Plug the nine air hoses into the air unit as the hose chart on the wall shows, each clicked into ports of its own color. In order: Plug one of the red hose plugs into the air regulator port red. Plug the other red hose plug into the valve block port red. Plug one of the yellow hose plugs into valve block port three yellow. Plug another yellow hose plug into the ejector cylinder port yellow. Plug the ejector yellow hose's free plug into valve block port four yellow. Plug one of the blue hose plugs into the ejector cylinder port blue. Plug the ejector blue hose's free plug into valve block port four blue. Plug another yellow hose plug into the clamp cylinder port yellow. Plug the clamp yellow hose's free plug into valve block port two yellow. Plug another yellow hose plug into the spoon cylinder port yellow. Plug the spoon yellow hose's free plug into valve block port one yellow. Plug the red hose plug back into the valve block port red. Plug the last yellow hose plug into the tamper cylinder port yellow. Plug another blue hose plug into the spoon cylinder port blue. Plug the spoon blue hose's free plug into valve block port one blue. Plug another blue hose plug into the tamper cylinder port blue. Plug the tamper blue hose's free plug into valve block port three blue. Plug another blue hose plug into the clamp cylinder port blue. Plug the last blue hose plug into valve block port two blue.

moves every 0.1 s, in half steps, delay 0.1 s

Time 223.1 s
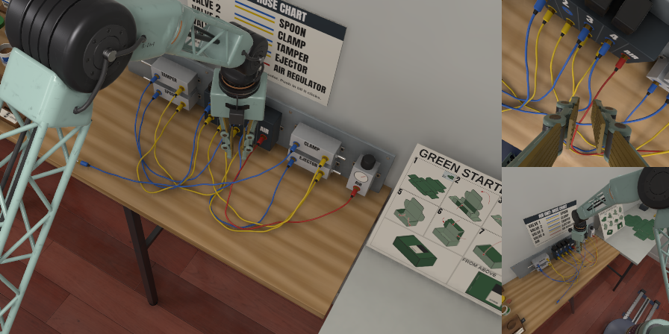C556 R495781454502600500600498500022e443621379

R371526511499452504500
R369524510499452504500
R370522508499452504500
R371526511499454504500
R371526511499454504500
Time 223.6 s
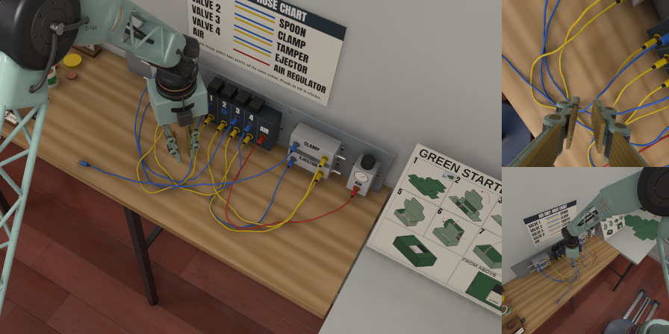C556 R462788456502600500591498542022e426617383

R369524510499452504500
R369524510499452506500
R369524510499452506500
R372526509499452504500
R372524509499454504500
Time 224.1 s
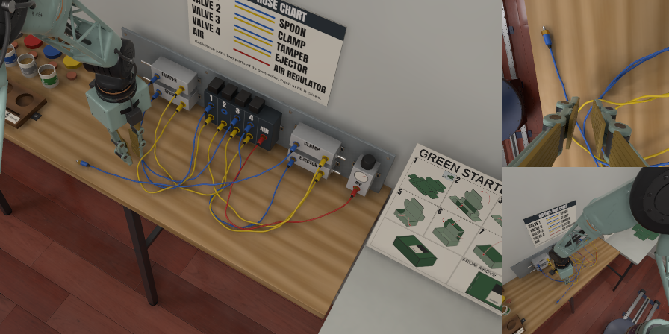C556 R427795459502600500564499577022e408617389

R382522508499458504500
R398520510499462506500
R420514507499472506500
R445512505499484506500
R471506502501492504500
